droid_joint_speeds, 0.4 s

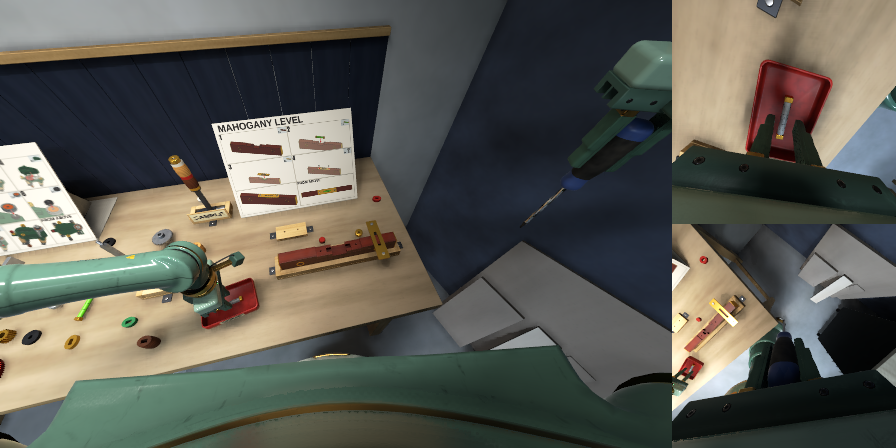R joints 131 77 -101 119 164 -141 -63, 334 -372 432, 0 -2 -100, -30 -95 2, 29. L joints 62 61 -102 120 75 -76 22, 304 270 41, 1 -1 -100, -93 -37 -1, 26. Torso joints 440. Base. Head -4 54. Camera 109 -5 627, 58 -4 -81, -6 -100 0

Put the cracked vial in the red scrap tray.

[0.00, 0.00, 0.00, 0.00, 0.00, 0.00, 0.00, 1.00, 0.53, 0.28, 0.19, 0.55, 0.78, -0.64, 0.45, 0.76, 0.000, 0.000, 0.000, 0.000, 0.00, 0.00]
